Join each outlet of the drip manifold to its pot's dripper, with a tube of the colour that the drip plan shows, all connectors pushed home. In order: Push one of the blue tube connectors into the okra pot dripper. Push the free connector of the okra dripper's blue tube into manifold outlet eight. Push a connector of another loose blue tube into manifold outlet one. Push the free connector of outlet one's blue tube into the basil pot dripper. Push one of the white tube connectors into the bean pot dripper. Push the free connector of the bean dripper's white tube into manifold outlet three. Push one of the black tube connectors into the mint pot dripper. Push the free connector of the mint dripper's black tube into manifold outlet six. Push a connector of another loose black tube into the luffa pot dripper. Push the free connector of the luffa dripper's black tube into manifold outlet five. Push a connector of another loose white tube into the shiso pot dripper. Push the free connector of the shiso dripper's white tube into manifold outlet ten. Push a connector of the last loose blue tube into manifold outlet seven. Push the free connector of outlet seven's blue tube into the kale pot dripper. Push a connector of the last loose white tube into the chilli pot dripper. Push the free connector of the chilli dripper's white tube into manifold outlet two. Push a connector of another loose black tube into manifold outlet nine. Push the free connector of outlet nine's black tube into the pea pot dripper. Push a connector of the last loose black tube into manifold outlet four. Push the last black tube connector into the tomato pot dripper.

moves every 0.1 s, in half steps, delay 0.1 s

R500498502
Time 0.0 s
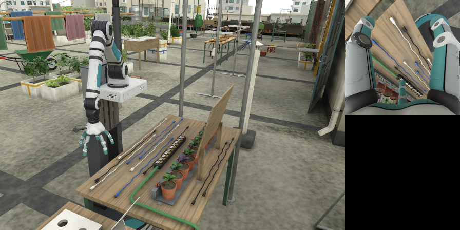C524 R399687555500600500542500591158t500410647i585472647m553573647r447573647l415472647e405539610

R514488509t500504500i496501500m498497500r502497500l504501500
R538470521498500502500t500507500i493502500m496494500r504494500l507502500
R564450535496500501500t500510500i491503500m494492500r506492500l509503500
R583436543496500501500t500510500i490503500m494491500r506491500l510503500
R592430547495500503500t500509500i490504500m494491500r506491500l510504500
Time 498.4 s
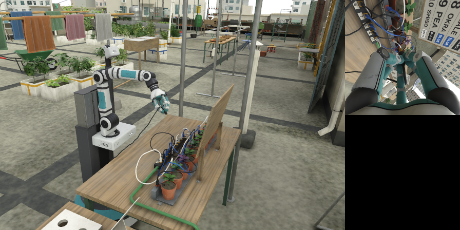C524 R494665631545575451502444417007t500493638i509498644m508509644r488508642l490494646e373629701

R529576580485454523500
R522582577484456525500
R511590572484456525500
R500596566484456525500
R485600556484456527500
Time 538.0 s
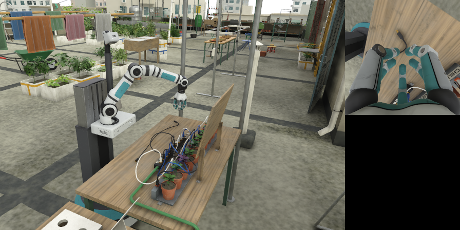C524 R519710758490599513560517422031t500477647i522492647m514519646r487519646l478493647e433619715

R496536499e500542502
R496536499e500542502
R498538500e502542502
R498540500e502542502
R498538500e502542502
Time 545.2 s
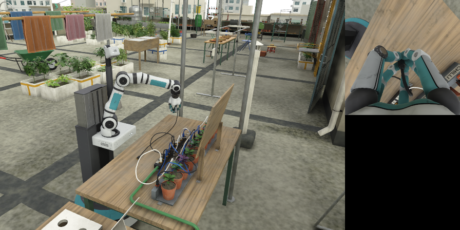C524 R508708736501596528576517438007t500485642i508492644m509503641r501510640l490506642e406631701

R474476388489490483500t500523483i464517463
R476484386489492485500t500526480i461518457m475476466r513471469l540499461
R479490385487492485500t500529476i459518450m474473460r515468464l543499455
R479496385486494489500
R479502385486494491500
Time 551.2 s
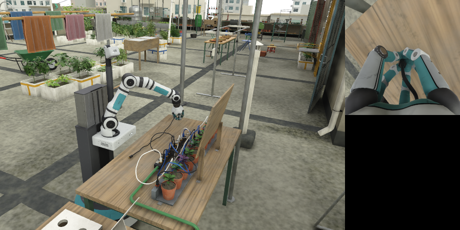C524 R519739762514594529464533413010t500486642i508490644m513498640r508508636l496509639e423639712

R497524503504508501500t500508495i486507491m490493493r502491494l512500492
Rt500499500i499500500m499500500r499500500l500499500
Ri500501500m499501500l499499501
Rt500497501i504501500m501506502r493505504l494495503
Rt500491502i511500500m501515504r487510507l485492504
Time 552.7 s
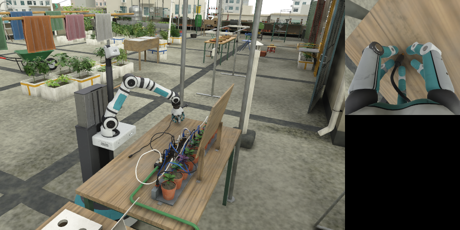C524 R520737763515594531459534415043t500472647i526491646m516524647r481524647l473492646e421638711

R496426499r502499500
R498452500m500499500
hold
R498498500
hold
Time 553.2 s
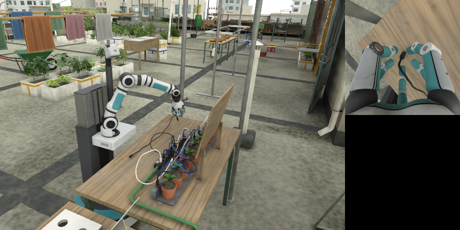C524 R519725763515594531459534415041t500472647i526491646m517523647r483523647l473491646e418636710

hold
hold
R498524500489502504500t500497500i504499501m502503500r499503500l496499500
R498548500479502510500t500493500i507498501m504505500r496506500l493498500
R498556502473500512500t500492500i508498501m505507500r495507500l492497501
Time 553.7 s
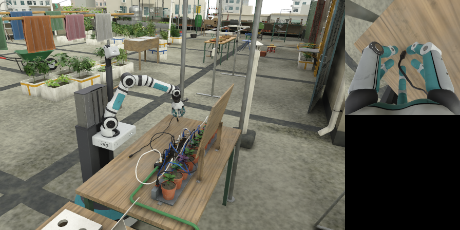C524 R519729763513596526458529414043t500470647i528490646m517524647r483524647l472491646e419637711

R492552500472500514500l494498500
R485542501472500514500i504499500
R480532498472500514500
R473516494475500511500
R467500493482500508500
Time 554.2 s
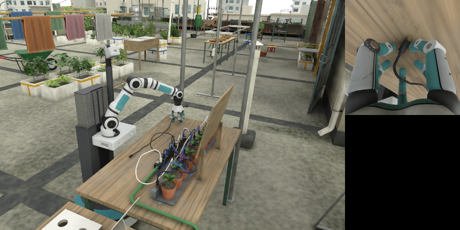C524 R515741762499600498456498410058t500463647i535488647m522530647r478530647l465489646e429645720

R465482490491500504500
R470468487
R478448489507500497500
R486440491511500494500
R493458494509500496500
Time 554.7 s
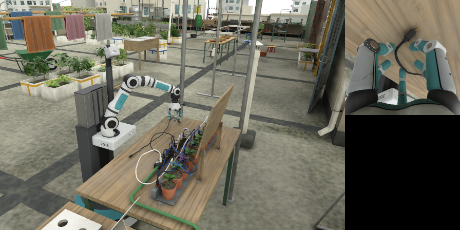C524 R509732760500600498456498410058t500463647i535488647m522530647r478530647l465489646e422639717

R497484497
hold
hold
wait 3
R500498498
hold
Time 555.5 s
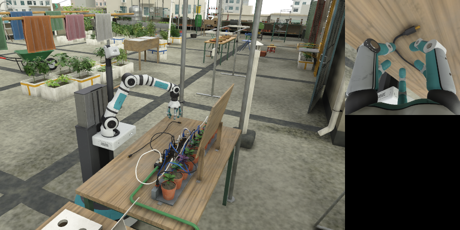C524 R509730760500600500456500410058t500463647i535488647m522530647r478530647l465489646e421639716

hold
hold
R486478480501494496500t500504500i496502500m497496500r503496500l503501500
R476458462501486494500t500507500i492503500m495494500r505494500l506502500
R467446447502468492500t500510500i489504500m494491500r507491500l509503500
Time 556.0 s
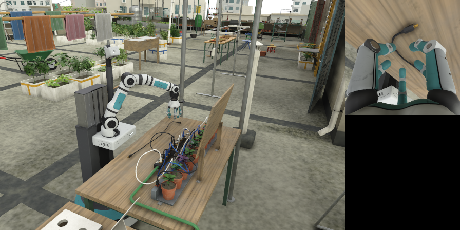C524 R508727757502600500459501409055t500465647i534489647m521529647r479529647l466489646e419638715

R464450443498450491500t500508500i494502499m496495499r504495499l511504500
R462452438496442491500i494502499m496495499r504495499l505502500
R461454438496442491500t500504500i496501500m497496500r503496500l505502500
R459458434494442490500t500504498i493502498m496494498r504494498l505501498
R458462431492442492500t500513494i481506491m489484491r511484491l518506491
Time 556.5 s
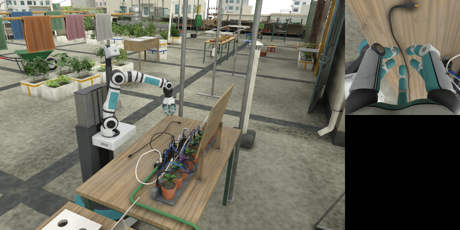C524 R498714741510599501505501400034t500475647i524492647m515521647r485520647l476492647e401630705

R456464429490442492500t500502499i497501499m499498499r502498499l502501499
R455468426490442492500t500507497i491503495m494492495r506492495l509503495
R454470422488442491500t500494504i509497505m505508505r495508505l492497505
R458474421486442491500t500495503
R480476424483442492500t500494503m505507504
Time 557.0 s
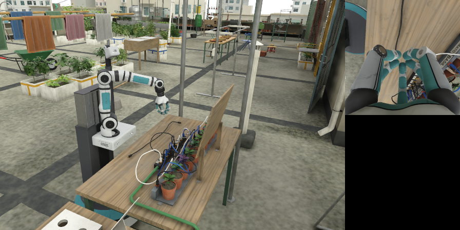C524 R487706721519598500556489418019t500481645i516495644m510514644r490514644l484495644e380628696

R504478425481444494500
R520478420479444495500
R522478411477444495500l499500500
R516480399474446496500
R512480392473446500500
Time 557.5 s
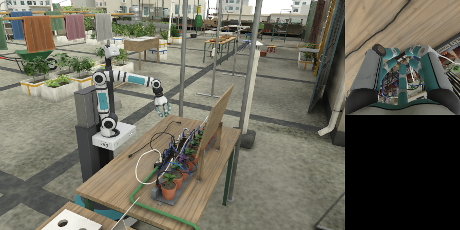C524 R489700698526596494588473461031t500477647i522493647m514519646r487519647l478493647e372629696

R503482386473448502500
R494488378472450504500
R480494377472454508500
R470502379473456512500
R456512384474458515500
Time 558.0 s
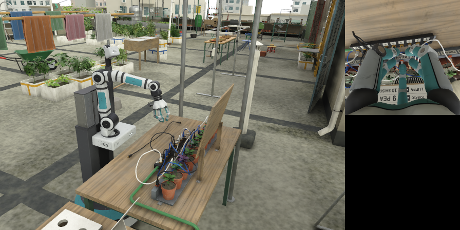C524 R487697663527595482596476516031t500477647i522493647m514519646r487519647l478493647e372629700

R445520387477460520500
R435528397481460522500
R426540408484460525500
R417550420488458528500
R412558433491458531500
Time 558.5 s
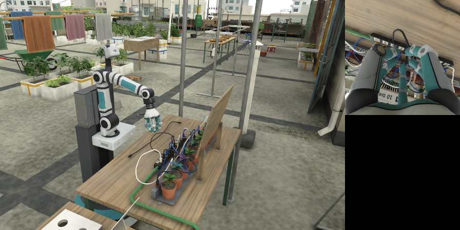C524 R471705639518595476586497551031t500477647i522493647m514519646r487519647l478493647e373629702

R407566451497456532500
R405572469501456531500
R407578487506458530500
R411578503510466529500
R428570513512484521500
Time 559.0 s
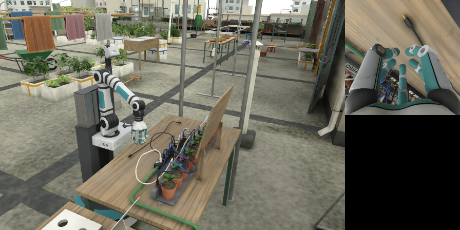C524 R444726630498598481555517582031t500477647i522493647m514519646r487519647l478493647e374629705

R445554516511498515500
R471530512
R491508504502502502500
hold
hold
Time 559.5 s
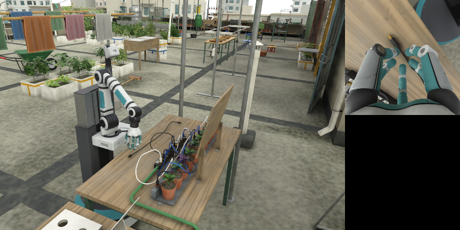C524 R436733632492599486553516583031t500477647i522493647m514519646r487519647l478493647e375629705

hold
R498500500
R494508489
R486524470500496500500
R484532462
R483528466
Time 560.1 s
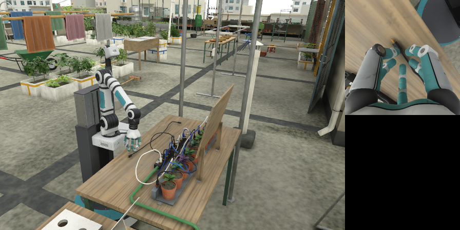C524 R435737628492599486552516584031t500477647i522493647m514519646r487519647l478493647e377628703

R487522477
R492522490
R497522497
R498520498
R498514498
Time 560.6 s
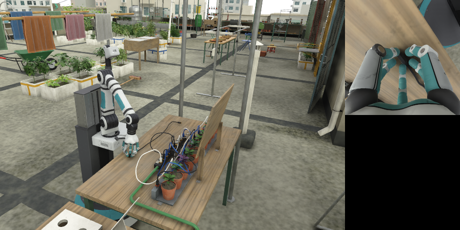C524 R433743624492599486552516584031t500477647i522493647m514519646r487519647l478493647e381628699

hold
hold
R498506500r499501501
R498508500i498501500m500500501r500499501l502501500
Ri495502500m498497501r502496501l505502500
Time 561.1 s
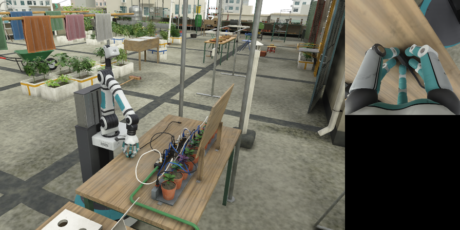C524 R433744624492599486552516584030t500476647i522493647m513518646r487518646l478493647e382628698

hold
Ri495502500m498497501r499501501l505501500
Ri494502499r498502500l505501499
Ri494502500m500501500l505501500
Ri495501500l505502500
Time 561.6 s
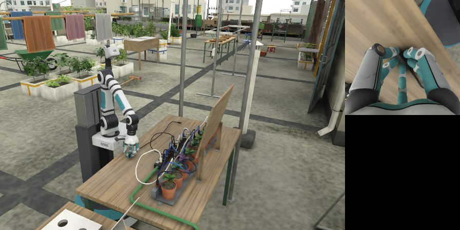C524 R433744624492599486552516584027t500475647i515495647m511515646r488516646l484495647e382628698

Ri495501500l500501500
Rt500503499i498500499m499499500r501500500l503501499
Rt500504498i496501497m498497499r501498499l505501497
R500506500500500502500
R500502502490500508500
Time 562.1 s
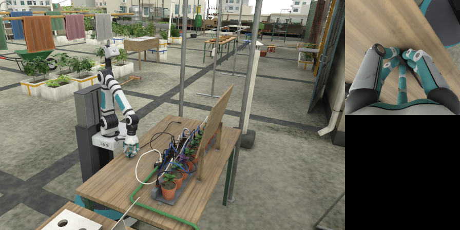C524 R433744624492599486552516584027t500476647i513496647m511515646r488517646l485496647e382628698

R501498504481500512500
R501498504477500513500t500503499
R502498502479500514500r502498499
R502498502486500509500
R500500500
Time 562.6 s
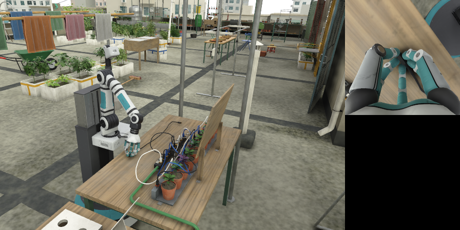C524 R433744624482594470549535580026t500477646i512496646m511515646r488516645l486495647e381628699

hold
hold
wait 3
R500502500
hold
Ri497502499m497498499
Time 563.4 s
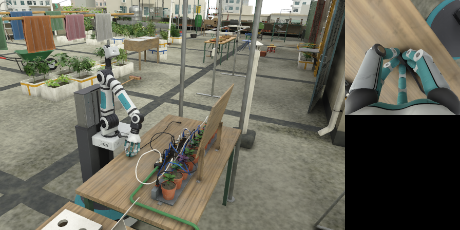C524 R433744625481593469549537579025t500477646i512496646m511515646r488516645l486495647e381628699

hold
hold
Rt500511495i484505490m491488492r509488493l516505490
Rt500523486i468510473m481474476r519475478l532510474
Rt500532475i458513452m474465457r526465459l543514453
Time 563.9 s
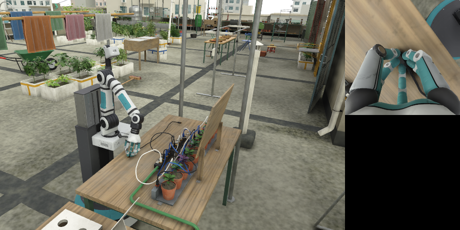C524 R433744625481593469549537579021t500480645i511497646m510513645r489515645l487496646e381628699

Rt500533473i457514448m473464454r527465456l544516449
hold
R498498500t500533472m474466456r526467458
R498486500
R498468500
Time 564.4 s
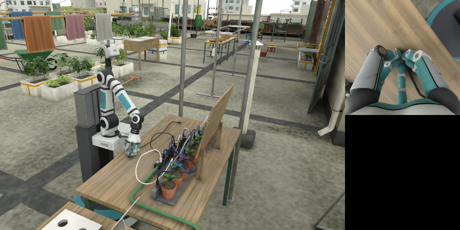C524 R433744625481593469549537579015t500482645i510496645m509510643r490510643l488494645e381628699

R500450498
R500442500
R498460500
hold
hold
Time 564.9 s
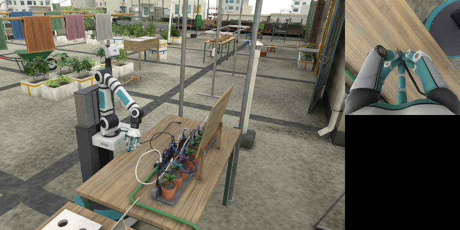C524 R433733625481593469549537579015t500482645i510496645m509510643r490510643l488494645e376628703

hold
R500512498
R500526500
R500532500
R498532500
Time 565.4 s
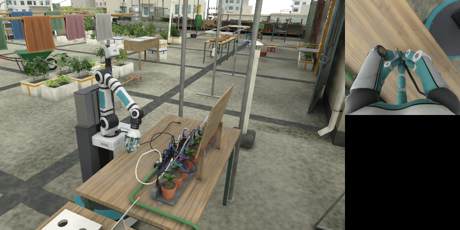C524 R433736625481593469549537579015t500482645i510496645m508510643r490510643l488494645e378628701

R498532500
R500530500
R500518500
hold
hold
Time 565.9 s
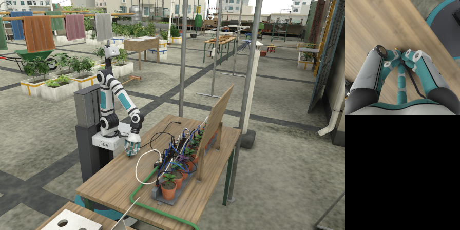C524 R433743625481593469549537579015t500482645i510496645m508510643r490510643l488494645e381628699

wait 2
Ri457514449m475467457r526468459l543517450
Rt500525481i466511466m480474472r521475473l534514466
Rt500506495i492503491m495494494r507495494l509505491
Rt500491502i515496501m507511503r495511503l487498501
Rt500489502i519495502m509514504r493514504l483497502
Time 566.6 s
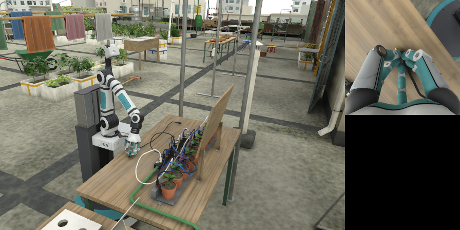C524 R433743625481593469549537579016t500482644i511496644m509511643r489511643l488494644e381628699

Rt500487503i521494503m509516504r492515504l480496503
Rt500494501i511496502m505509502r495509502l489497502
Ri503499500m502504501r498504501l497499500
Rt500501500i499500500m501503501r499502501
hold
Rl501500500
Rm502503502r499502502
hold
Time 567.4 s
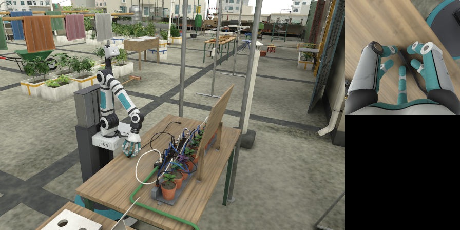C524 R433743625481593469549536579041t500471647i528491646m517523646r484523646l472491646e381628699

Rr498502502
hold
R498500500t500502500i499501500m500501501r500500501l501500500
R500482502505500497500t500505500i496502500m497497500r502496500l505501500
R503462505511500494500t500505500m497496500r503496500
R507442514517500489500t500504500i495501500
R512438521520500486500t500504499i495501498m496495498r504495498l505502498
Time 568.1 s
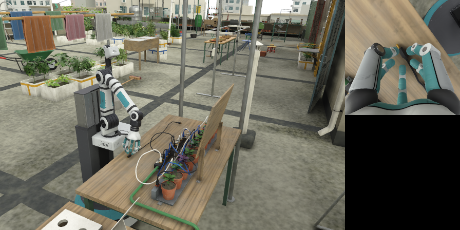C524 R434737626484595474550530581034t500475647i525492646m515521647r485520647l476492647e379628701

R513470523519500488500t500510496i486504494m491488493r509487493l514505494
R512508519514500493500t500500501i499500500m500499500r500501500l501500500
R508518510507500497500t500498501m502503502r498503502
R503506503502500498500
R500500500
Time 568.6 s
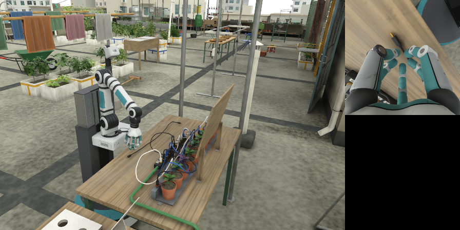C524 R437734631491599486552517584028t500478647i521493646m513518646r487518646l479493646e376628704

Rt500499500r499501500
R497502497
R484516482500502500500
R472528467500506500500
R475530466
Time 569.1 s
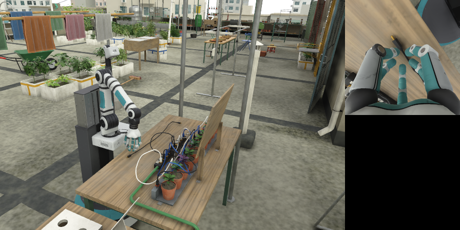C524 R434737627491599486553516583031t500477647i522493646m514519647r486519646l478493646e378628702

R481526473
R489524483
R493522492
R498520498
R500518498
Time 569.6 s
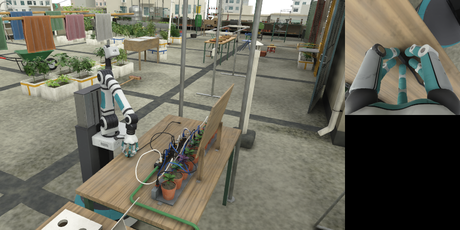C524 R431743623491599486554516583031t500477647i522493646m514519647r486519646l478492646e381628699

R498512500
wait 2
Rr500501501
Rm501502501
R498508500r499502501
R498510500t500501500m502502502
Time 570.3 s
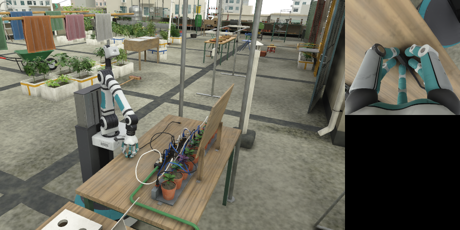C524 R432744623492599486554516583030t500476647i522493646m513518646r487518646l478492646e382628698

Rm502503502r499502502
Rr499503502
Rt500502499
Rm502504502
hold
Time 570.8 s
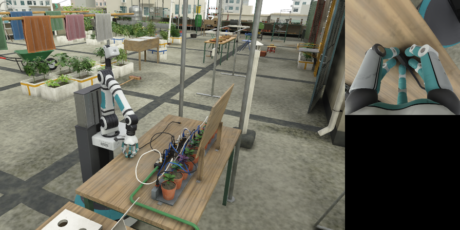C524 R432744623492599486554516583030t500476647i522493646m513518646r487518646l478492646e382628698

R498512500r498504502
Rt500501500i499500501m501502502r499503502l501501501
Ri496501500m498498501r499502501l504502500
Rt500501500l504502500
Rt500500499i495502500m498498501r499502501l505502500
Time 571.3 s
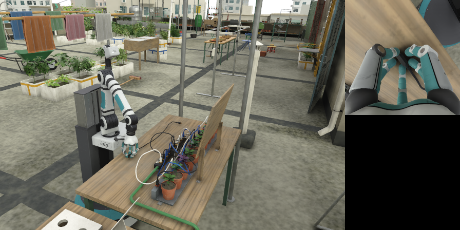C524 R432744623492599486554516583028t500476647i520493647m513516646r487517646l480493647e382628698

Ri496502500m499500501l505501500
Ri496502500m501503501l505501500
Ri495502500l505502500
Rt500499500i495501500l500500499
Ri495501500l500500499
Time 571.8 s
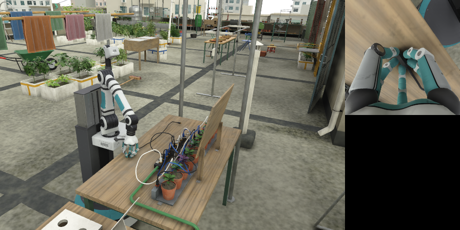C524 R432745623492599486554516583027t500475646i515495647m512515645r487517645l484495647e382628698

R496510499i498500499m500502501l503501498
Rt500502499i496501497m499500500r501499500l507502497
hold
R496510499500500502500
R498506502490500508500
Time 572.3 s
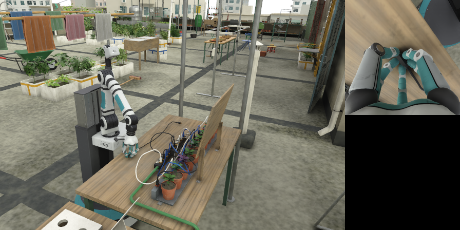C524 R432745623492599486554516583027t500476646i513496646m512515645r488517645l485495647e382628698

R500502502480500514500
R499500504478500518500
R500502502478500516500l506502498
R500502502486500509500t500501500
Rm499500500
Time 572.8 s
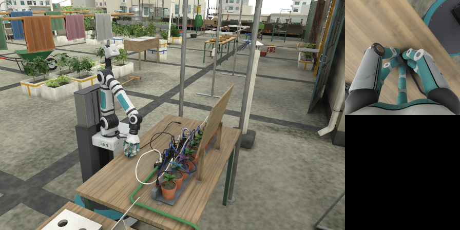C524 R432744624482594472551534579026t500476645i513496646m512515645r488516644l485495647e381628698

hold
hold
Rt500510495i483505490m491489493r508490494l518506489
Rt500523486i467510473m481476479r518476480l534511472
Rt500534475i456514451m474465459r526466461l545515450
